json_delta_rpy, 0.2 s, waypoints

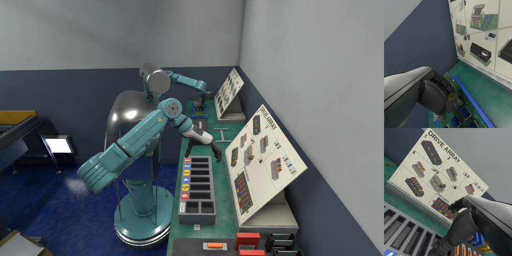R 339 -420 241, 0 0 -100, 94 -35 0, 96, tips 15 -12 123, 21 106 124, 4 106 125. L 541 467 64, 3 14 -99, -24 -96 -14, 25, tips 15 -27 125, 24 -66 125, 6 -67 126. Base. Camera 221 -966 701, 13 85 -52, 99 -17 -3

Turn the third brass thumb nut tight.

{"right": {"position": {"x": 0.3, "y": 0.3, "z": 0.2}, "rotation": {"roll": 0.2, "pitch": 0.0, "yaw": 0.0}, "thumb": {"thumb_x": 0.0, "thumb_y": 0.1, "thumb_z": 0.0}, "index": {"index_x": 0.0, "index_y": -0.1, "index_z": 0.0}}, "left": {"position": {"x": 0.6, "y": 0.8, "z": -4.0}, "rotation": {"roll": 0.0, "pitch": 0.1, "yaw": -0.1}, "grip": 0.15, "thumb": {"thumb_x": 0.0, "thumb_y": -7.0, "thumb_z": -1.0}, "index": {"index_x": 0.0, "index_y": 5.0, "index_z": 0.0}, "middle": {"middle_x": 0.0, "middle_y": 6.0, "middle_z": -1.0}}, "base": {"forward": -0.1, "left": 0.3, "turn_left": 0.0}}
